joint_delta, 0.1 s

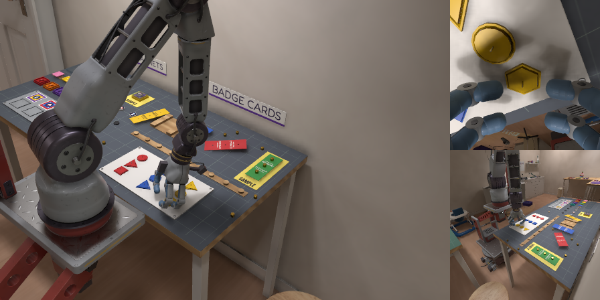R joints 16 39 143 21 18 85, 512 -44 821, -27 19 -94, -54 -84 -2, 39, tips 18 -27 131, 18 27 131, -18 27 130, -18 -27 131. Torso joints 448. Base. Camera -138 -694 1657, 67 46 -58, 59 -80 5

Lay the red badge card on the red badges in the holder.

R487474491441530536513t500493503i500507503m500508503r500493503
